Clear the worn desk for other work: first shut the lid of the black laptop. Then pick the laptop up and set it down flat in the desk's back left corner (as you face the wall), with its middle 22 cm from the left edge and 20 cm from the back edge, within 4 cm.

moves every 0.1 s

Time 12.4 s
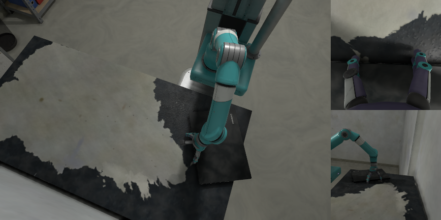C567 R532739306476597495479500598106t500436622i510563623m490562623e555648363

R540500499500493498500t500499500
R537500500501494498500
R534500500501494498500m500502500
R530500501501495498500
R526500501501496499500
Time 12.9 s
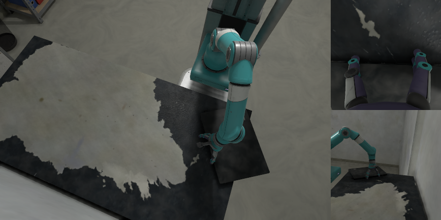C567 R549739306479598493469500595106t500436622i510563623m490563623e562646364

R520500502501497499500
R515500501500497499500m500501499
hold
R505500501
Rt500500499
hold
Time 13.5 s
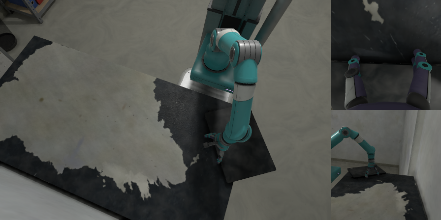C567 R555739307480598492466501594106t500436622i510563623m490562623e565645364

Rt500504500i500496500m500496500
R501496500t500512500i500488500m500488500
R500490500501499500500t500513500m500488500
R501483500502498501500t500512500i500489499m500488500
R503479501502496503500t500508500i500490500m500489500
